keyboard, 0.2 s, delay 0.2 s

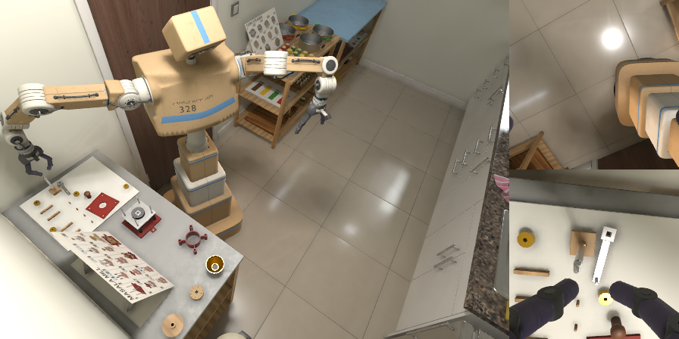R -853 1135 781, 1 100 1, 52 -1 86, 24, tips 0 -21 146, 0 20 146. L 355 902 957, 0 100 0, -86 0 -50, 126, tips 0 75 146, 0 -74 147. Base. Camera 1305, 8 79 60, 99 -10 0

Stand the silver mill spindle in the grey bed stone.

-
